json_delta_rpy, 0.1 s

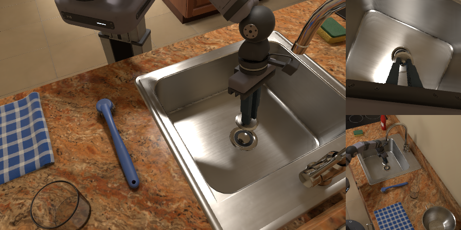R 268 593 119, 14 22 -97, 87 -50 1, 19. Camera 688 504 668, -53 -18 -83, -32 95 0

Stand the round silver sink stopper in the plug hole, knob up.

{"arm": {"position": {"x": 0.7, "y": 3.4, "z": -9.2}, "grip": 0.00}}
